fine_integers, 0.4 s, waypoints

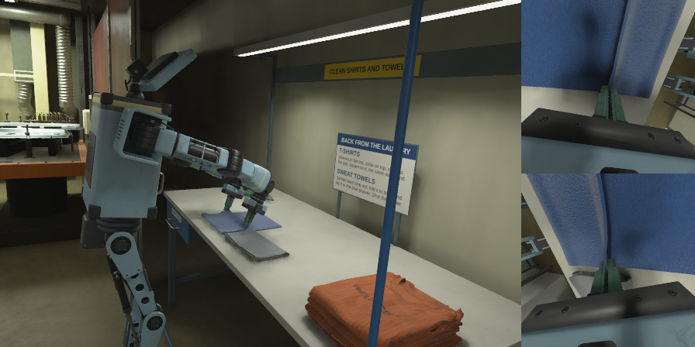R 478 -134 832, -43 0 -90, 90 0 -43, 3. L 497 118 834, -41 -16 -90, -91 0 42, 3. Base. Camera -291 -1533 1404, 50 84 -20, 86 -50 6
47827,-13413,83206,-19745,-19671,4462,282,49671,11849,83422,19498,-18815,-2619,279,0,0,0

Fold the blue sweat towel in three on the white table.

47835,-13452,83206,-19746,-19648,4478,16,49669,11825,83441,19454,-18773,-2685,0,5,1,0
